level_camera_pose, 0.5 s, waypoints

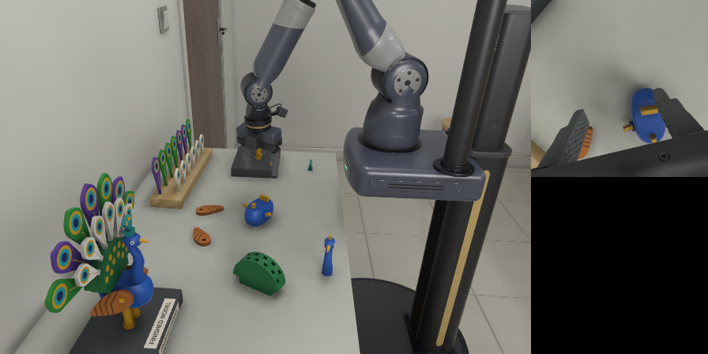R -10 509 1032, 5 100 8, 87 0 -50, 74. Base. Camera 1392, 0 46 89, 100 0 0
R497627508505600508587500450074 B500500500

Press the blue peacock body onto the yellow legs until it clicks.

R499634493506599509581500441074
